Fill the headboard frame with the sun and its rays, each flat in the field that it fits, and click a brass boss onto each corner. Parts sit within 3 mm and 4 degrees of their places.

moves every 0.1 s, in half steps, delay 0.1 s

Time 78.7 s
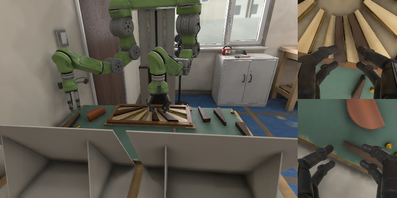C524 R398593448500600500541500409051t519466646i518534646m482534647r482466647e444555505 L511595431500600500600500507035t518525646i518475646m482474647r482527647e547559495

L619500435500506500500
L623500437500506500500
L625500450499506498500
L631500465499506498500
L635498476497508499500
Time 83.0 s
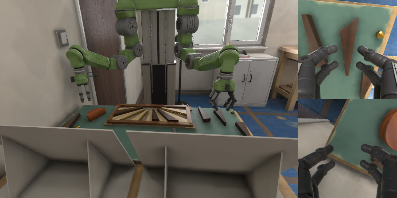C524 R403594474500600500541500409051t519466646i518534646m482534647r482466647e448555532 L588598437500600500600500493037t518527646i518474646m482474647r482527647e569554509

L501534502
L500518500
hold
hold
hold
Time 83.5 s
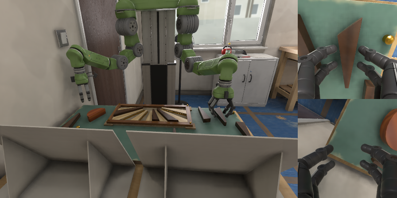C524 R403593474500600500541500409051t519466646i518534646m482534647r482466647e448555532 L588607437500600500600500493040t518528646i518472646m482472647r482528647e569559510

Lt500498500i500503500m500504500r500497500
L501496502t500492500i500508500m500509500r500491500
Lt500489500i500512500m500513500r500487500
L501498502t500489500i500512500m500513499r500487499
Lt500499500i500502499m500502499r500497499
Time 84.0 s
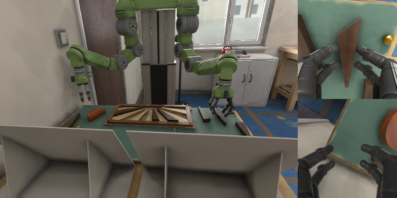C524 R403593474500600500541500409051t519466646i518534646m482534647r482466647e448555532 L588606437500600500600500493031t518523646i518477647m482477647r482524647e569559510

L501496502t500495497i500509496m500507496r500494497
L501464502t500489495i500517493m500514493r500487494
L496430502500502500500t500486494i500521491m500518492r500483492
L480434502500518500500i500520492m500516493r500484493
L459462504500540500500m500516494
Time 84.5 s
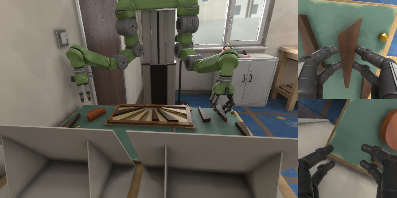C524 R403593474500600500541500409051t519466646i518534646m482534647r482466647e448555532 L588599437500600500600500492026t518521646i518479646m482483645r482518646e569555510

L437484505500562500500
L421494505500578500500
L411498503500586500500
L409498504500588500500
L412498505500588500500
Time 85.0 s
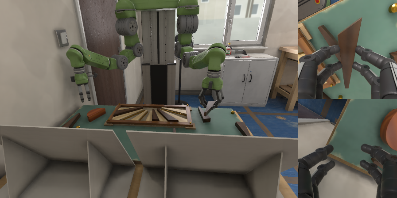C524 R403593474500600500541500409051t519466646i518534646m482534647r482466647e448555532 L571595437500600500581500441026t518521646i518479646m482483645r482517645e564551512

L412498505500588500500
L412500505500588500500
L412500505501588502500
Re499498498 L412498502499588503500e476504490
L412498502499586503500e475504488
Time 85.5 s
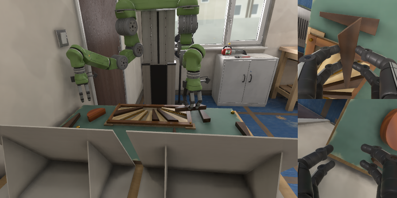C524 R403593474500600500541500409051t519466646i518534646m482534647r482466647e448555532 L548595438501600500515500401026t518521646i518479646m482483645r482517645e558548513

L412498505498586501500e474498489
L412496505498586501500
L413498504498588501500
L413500504501590502500
L412498505501590502500
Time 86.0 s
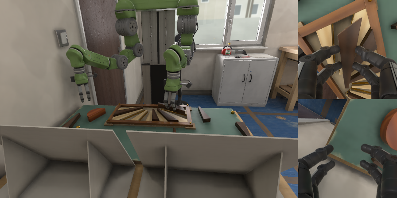C524 R403593474500600500541500409051t519466646i518534646m482534647r482466647e448555532 L526595438501600500442500419026t518521646i518479646m482483645r482517645e551547510

L412498505499590503500
L413498504499590503500
L413498504498590501500
L413498504498588501500
L413496504499588503500
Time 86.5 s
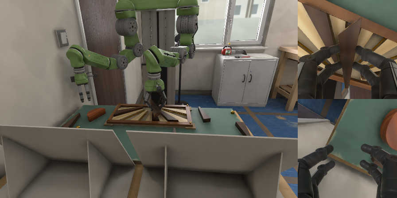C524 R403593474500600500541500409051t519466646i518534646m482534647r482466647e448555532 L503595439501600500401501486026t518521646i518479646m482483645r482517645e541542505

L413496504499590503500
L415498503499588503500t500486495m500515495r500485495
L428508503499574503500
Re499498498 L446514502499556503500e467504486
L473510501498532501500
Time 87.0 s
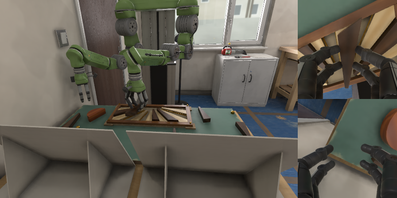C524 R402594474500600500541500409051t519466646i518534646m482534647r482466647e448555532 L481595439501600501419500558026t518521646i518479646m482483646r482517646e529537499

L494502501
hold
hold
hold
hold
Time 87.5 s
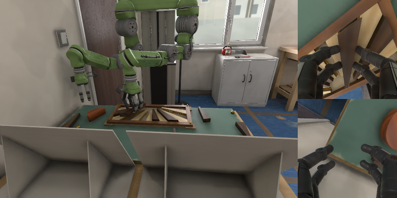C524 R403593474500600500541500409051t519466646i518534646m482534647r482466647e448555532 L477597439501600500428500569026t518521646i518479646m482483646r482517646e527538498

hold
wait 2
L504516503
L506530503
L503530501
L498516496
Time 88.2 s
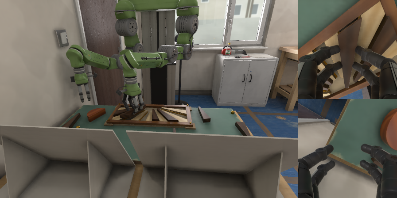C524 R403594474500600500541500409051t519466646i518534646m482534647r482466647e448555532 L477600440501600500428500569026t518521646i518479646m482483646r482517646e527540499

L498510496
L500510500
L501506502
hold
hold
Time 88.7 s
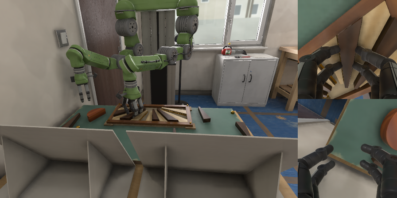C524 R403594474500600500541500409051t519466646i518534646m482534647r482466647e448555532 L477604439501600500427500569026t518521646i518479646m482483646r482517646e526541498

L503500501t500493498i500511497m500508498r500493498
L503502501t500499500i500501500m500501500r500499500
Lt500501500i500499500m500499500r500501500
Lt500501500i500498500m500498500r500501500
Lt500502500i500498500m500498500r500502500
L503496501t500503500i500497500m500497500r500503500
L503470501t500509500i500491500m500487500r500512500
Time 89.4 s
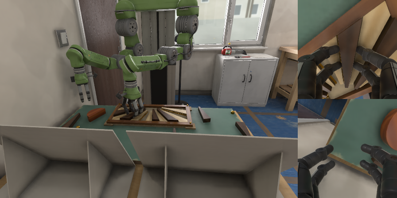C524 R403594474500600500541500409051t519466646i518534646m482534647r482466647e448555532 L477604439500600500427500569031t518524646i518477646m482481646r482520646e526541498

L505444497500498500500
L520450482501490502500t500504500i500495500m500491500
L542478461501478502500m500497500r500503500
L566496437500466500500
L582500416500458500500
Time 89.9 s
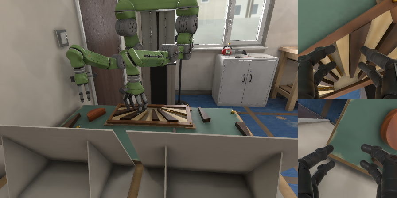C524 R403593474500600500541500409051t519466646i518534646m482534647r482466647e448555532 L482596433500600500421500561045t518531646i518470646m482469646r482531646e528538496

L590500410500458500500
L591498409500458500500
L591496409497460499500
L591498409497464499500
L591498412498470501500
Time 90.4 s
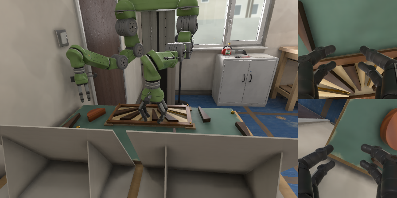C524 R403594474500600500541500409051t519466646i518534646m482534647r482466647e448555532 L505596410500600501404500528045t518531646i518470646m482469646r482531646e535535482

L589500413498476501500
L575510425497482499500
L558520443497488499500
L531528469
L511530492
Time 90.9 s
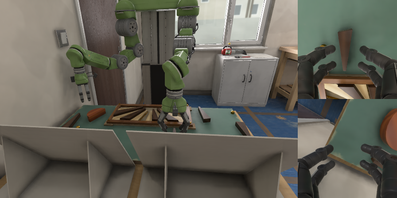C524 R403594474500600500541500409051t519466646i518534646m482534647r482466647e448555532 L523599391500600501401500511045t518531646i518470646m482469646r482531646e542528466

L499522503
hold
hold
hold
hold
hold
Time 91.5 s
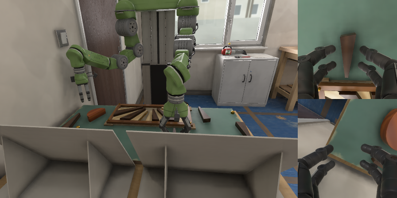C524 R403594474500600500541500409051t519466646i518534646m482534647r482466647e448555532 L523603390500600500401500511045t518531646i518470646m482469646r482531646e543529465

L501498506
hold
hold
hold
L503512505t500498500i500502500m500502500r500498500
L504526507t500492500i500508500m500508500r500492500
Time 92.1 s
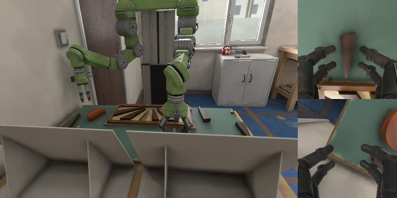C524 R403593474500600500541500409051t519466646i518534646m482534647r482466647e448555532 L523603391500600500401500512045t518531646i518470646m482469646r482531646e543529465

L502522508500502500500t500488500i500511500m500511500r500489500
L502506504t500488500i500511500m500511500r500489500
Lt500488500i500511500m500511500r500489500
Lt500498500i500505500
Lt500496498i500507497m500505498r500496498
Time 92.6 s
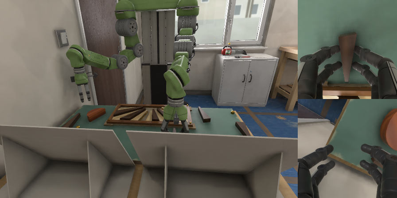C524 R403593474500600500541500409051t519466646i518534646m482534647r482466647e448555532 L523606391500600500401500512023t518518648i518479647m482483647r482517646e543531465

L502492504t500490495i500515493m500510495r500491495
L502460504t500486494i500520492m500515493r500486493
L499428507t500486494i500519492m500513494
L486434528500498500500
L468462554502496499500
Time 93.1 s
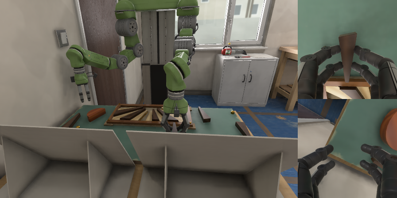C524 R403594474500600500541500409051t519466646i518534646m482534647r482466647e448555532 L523597391500600499401500512021t518518646i518481646m482485645r482515645e543529467

L448486583502500499500m500512495
L432494601502506499500
L426500614502512499500
L426500614502516499500
L426500614503520501500
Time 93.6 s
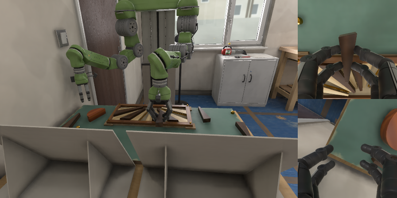C524 R403594474500600500541500409051t519466646i518534646m482534647r482466647e448555532 L508594414500600499401500517021t518518646i518481646m482485645r482515645e539537483

L428502610503522501500
L440510594503520501500
L455516572503518501500
L475512541
L491506516502504499500r500488495
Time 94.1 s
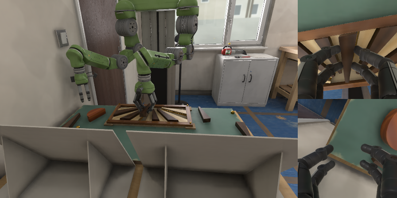C524 R403594474500600500541500409051t519466646i518534646m482534647r482466647e448555532 L492596436500600499406500533021t518518646i518481646m482485645r482515645e536543500

hold
hold
hold
hold
L504516503498502501500
L504532503496504502500
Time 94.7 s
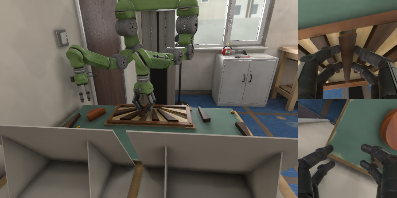C524 R403594474500600500541500409051t519466646i518534646m482534647r482466647e448555532 L492597437500600500406500533021t518518646i518481646m482485645r482515645e535543501

L503532501
L501518497
L500512496
L501510497
L502506499
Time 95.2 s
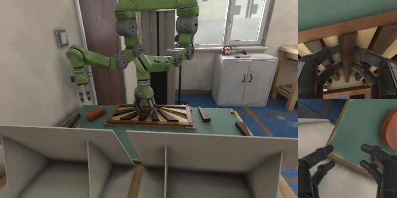C524 R403594474500600500541500409051t519466646i518534646m482534647r482466647e448555532 L491603436500600499406500535021t518518646i518481646m482485645r482515645e535546501

hold
Li500519492m500511496r500489496
hold
Lt500490496i500515494m500508497r500492497
L501502502t500496499i500505499m500503499r500497499
Lt500501500i500499500m500499500r500501500
Lt500501500i500499500m500499500r500501500
L503502501t500502500i500498500m500498500r500502500
Lt500503500i500498500m500498500r500502500
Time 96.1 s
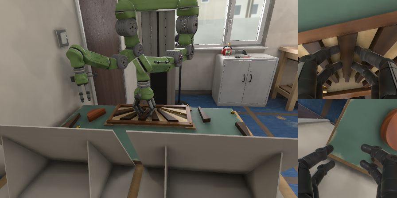C524 R403593474500600500541500409051t519466646i518534646m482534647r482466647e448555532 L491604436499600498406500535024t518519646i518479646m482483645r482517645e535547501

L503496501t500506500i500494500m500493500r500506500
L504468503t500507500i500493501m500491501r500507501
L507442501m500492501r500507501
L527450495502496499500t500502500i500499500
L554480486504492498500
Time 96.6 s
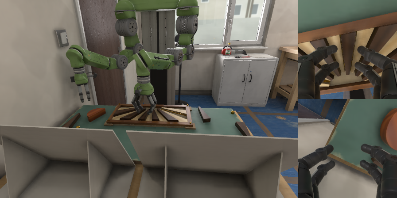C524 R403594474500600500541500409051t519466646i518534646m482534647r482466647e448555532 L492597436499600498406500535038t518527646i518473647m482475646r482524646e535544501

L587498475504486500500i500501500
L609500465503484501500
L619500462500484500500
L619500464499484498500
L619498467499484498500
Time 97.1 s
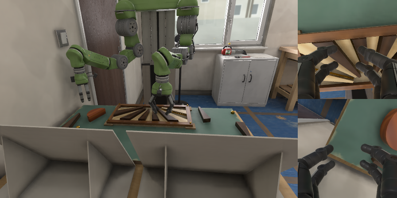C524 R403593474500600500541500409051t519466646i518534646m482534647r482466647e448555532 L516596428499600500403499523037t518527646i518474647m482474646r482525646e544543500

L618498465499486498500
L619500464501488497500
L619500464502488499500
L619500462500490500500
L618500465499492498500
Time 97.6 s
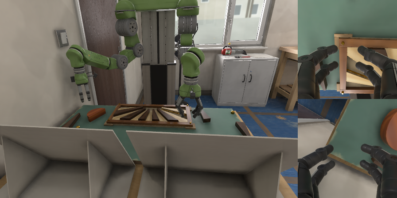C524 R403593474500600500541500409051t519466646i518534646m482534647r482466647e448555532 L546596419499600501401499511037t518527646i518474647m482474646r482525646e555543496

L618498465
L618498465499498498500
L617498463
L617498463497502499500
L618498465497506499500
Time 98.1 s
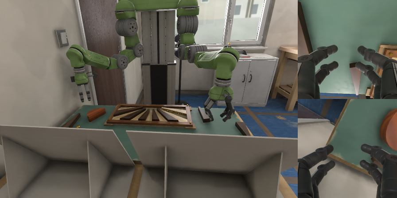C524 R403593474500600500541500409051t519466646i518534646m482534647r482466647e448555532 L576596410499600501400499508037t518527646i518474647m482474646r482525646e566539487

Re499498498 L616500466497508499500e553484455
L598508471497508499500
L573520478499508498500
L537528489
L511532496
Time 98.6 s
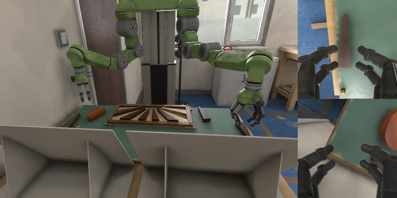C524 R403593474500600500541500409051t519466646i518534646m482534647r482466647e448554532 L601599402499600501401499515037t518527646i518474647m482474646r482525646e579535477

L496522502
hold
hold
hold
hold
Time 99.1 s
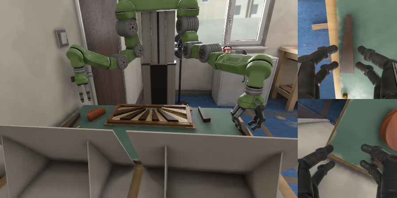C524 R403593474500600500541500409051t519466646i518534646m482534647r482466647e448554532 L601603402500600501401500515037t518527646i518474647m482474646r482525646e580536476

hold
L498498501
hold
L498498501
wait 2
L500512504
L500526504
L500522504
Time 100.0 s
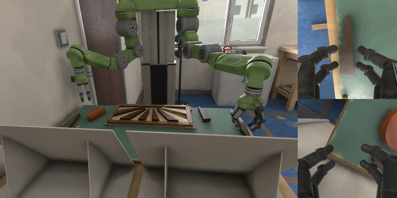C524 R403593474500600500541500409051t519466646i518534646m482534647r482466647e448554532 L601604402500600501401500515037t518527646i518474647m482474646r482525646e580537476

hold
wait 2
Lt500495500i500505500m500504500r500496500
Lt500490500i500511500m500510500r500490500
Lt500489500i500512500m500511500r500489500
Lt500489500i500512500m500511500r500489500
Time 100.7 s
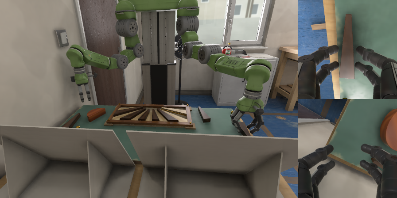C524 R403593474500600500541500409051t519466646i518534646m482534647r482466647e448554532 L601606402500600500401500515029t518522646i518478647m482477646r482522646e580538476

Lt500501500i500502499m500503499r500497499
L499494503t500497497i500508495m500510495r500490495
L499462503t500491495i500516492m500518492r500482492
L496428505497498499500t500489495i500516493m500519493r500480492
L475432513497484499500m500518493
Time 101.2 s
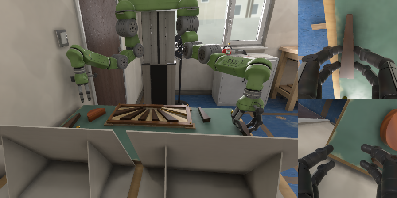C524 R403593474500600500541500409051t519466646i518534646m482534647r482466647e448554532 L601604402500600501401500515017t518517646i518484645m482480646r482520646e580537476

L447460529500468500500i500514494
L415484544503452501500
L395492553503440501500
L384498559503436501500
L382498560501438502500
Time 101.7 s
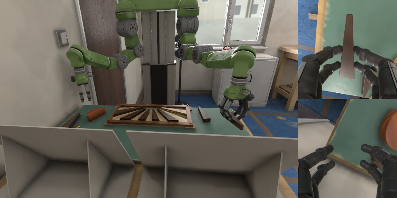C524 R403593474500600500541500409051t519466646i518534646m482534647r482466647e448554532 L586594410500600499401500484017t518517645i518484645m482480646r482520646e571540485

L381500561501442502500
L382500560503446501500
L381498558503450501500
L381498558501454502500
L381498558501456502500
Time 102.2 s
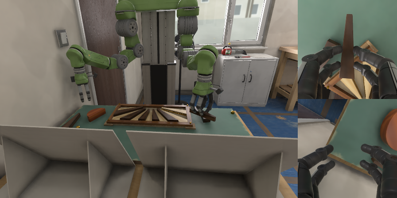C524 R403593474500600500541500409051t519466646i518534646m482534647r482466647e448554532 L556594424501600499421500439017t518517645i518484645m482480646r482520646e559549500

L382500560503458501500
L382498560501460502500
L384498559501462502500
L384498559501464502500
L384498559501466502500e465502515
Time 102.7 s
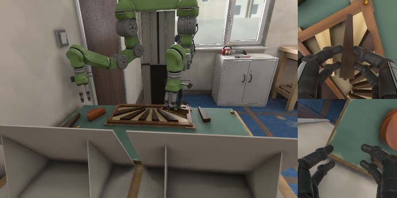C524 R403593474500600500541500409051t519466646i518534646m482534647r482466647e448554532 L526594438501600499447500415017t518517645i518484645m482480646r482520646e550553509

L382498560501468502500e464498513
L384498559502468504500e462496509
L384500559502470504500e458498507
L386498558501470502500
L384498559501472502500
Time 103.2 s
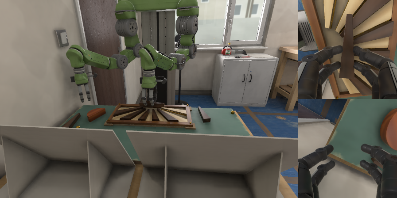C524 R403593474500600500541500409051t519466646i518534646m482534647r482466647e448554532 L496595453500600500474500404017t518517645i518484645m482480646r482520646e541553512

L389498559501472502500
L406506549501476502500
L429512537499482503500
L461510521499490503500
hold
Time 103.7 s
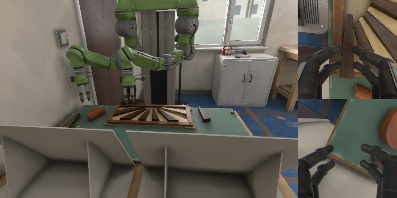C524 R402594474500600500541500409051t519466646i518534646m482534647r482466647e448554532 L470596465501600500495500400017t518517645i518484645m482480646r482520646e527555512

hold
hold
hold
hold
L503500501
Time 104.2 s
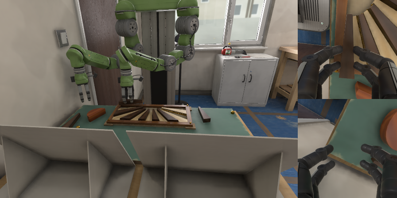C524 R403593474500600500541500409051t519466646i518534646m482534647r482466647e448554532 L468597466500600500497500400017t518517645i518484645m482480646r482520646e527555512

hold
hold
Li500513495r500480492
hold
hold
L504516500499498503500
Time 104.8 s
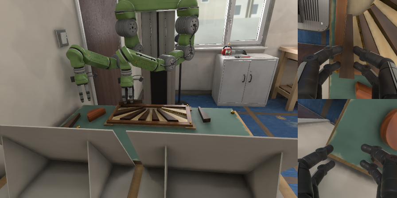C524 R403594474500600500541500409051t519466646i518534646m482534647r482466647e448554532 L468597466500600500497500400017t518517645i518484645m482480646r482520646e527555512

L504532500500496504500
L501532502
L496518502
L495512503
L497510504
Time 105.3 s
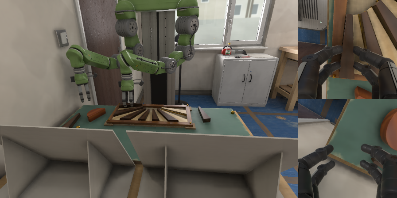C524 R403594474500600500541500409051t519466646i518534646m482534647r482466647e448554532 L468603466498600500499500400017t518517645i518484645m482480646r482520646e528559512

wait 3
L499502503t500493497i500510496m500514495r500485494
Lt500498499i500503499m500505498r500495498
Lt500501500i500499500m500499500r500501500
Lt500501500m500499500r500501500
Lt500502500i500498500m500498500r500501500
L502496504t500502500i500497500m500498500r500502500
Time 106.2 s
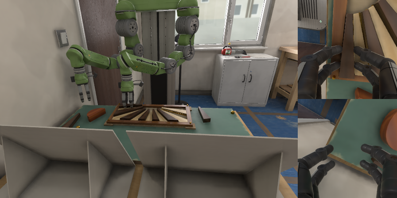C524 R403593474500600500541500409051t519466646i518534646m482534647r482466647e448554532 L467604466498600500499500400020t518519645i518483645m482478646r482522646e527560512

L502470504t500506500i500492500m500494500r500506500
L507442501500498500500t500511501i500487501m500490501r500510501
L528450494500488500500i500489501m500493500r500507500
L556480485501474497500m500496500r500504500
Re499502498 L590498476501460497500m500499500e547496506
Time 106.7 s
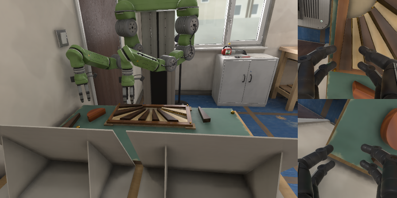C524 R402594474500600500541500409051t519466646i518534646m482534647r482466647e448554532 L471596465498600500504500400043t518529646i518471646m482470646r482530646e528556512

L611498469501448497500
L622500465501444497500
L622502465501442497500
L622500465502444499500
L622500465500446500500
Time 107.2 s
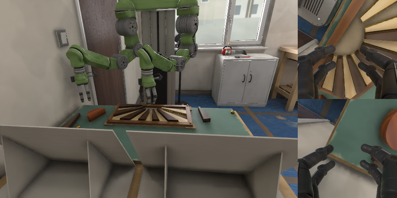C524 R403594474500600500541500409051t519466646i518534646m482534647r482466647e448555532 L499596457499600500548500412045t518530646i518469646m482469646r482531646e542558515

L625500466499446498500
L623500467501444497500
L622500465501442497500
L622500465501442497500
L624500464501442497500
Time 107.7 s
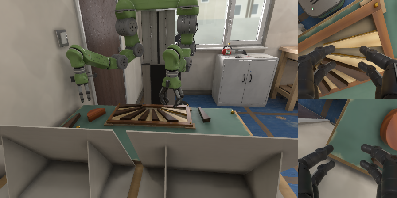C524 R403593474500600500541500409051t519466646i518534646m482534647r482466647e448555532 L529596448499600500584501446045t518530646i518469646m482469646r482531646e553559517

L625500466501442497500
L623500467499444498500
L620502466499446498500
L601512472499454498500
L577522478499466498500
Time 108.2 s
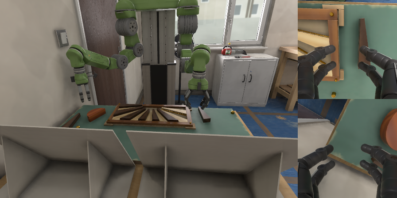C524 R403593474500600500541500409051t519466646i518534646m482534647r482466647e448555532 L560596439499600500600501492045t518530646i518469646m482469646r482531646e560560512

L544530489499480498500
L516530496
L501520502
hold
hold
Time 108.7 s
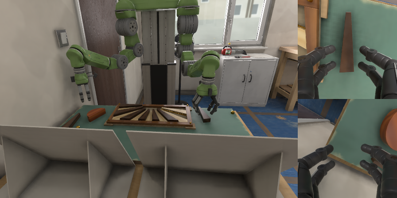C524 R403593474500600500541500409051t519466646i518534646m482534647r482466647e448555532 L568603437499600500600501504045t518530646i518469646m482469646r482531646e563565510

hold
L502514504t500498500i500502500m500502500r500498500
L501528506t500492500i500508500m500508500r500492500e498512508
L501524506t500489500i500511500m500512500r500488500e499508507
Lt500489500i500511500m500512500r500488500e499500503
